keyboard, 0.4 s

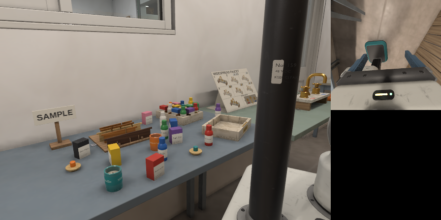R 762 79 534, 0 100 0, 85 0 -53, 110. Base. Camera 368, -1 25 97, 100 3 0

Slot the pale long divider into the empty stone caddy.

> a1 w2 B 40 2 7.6
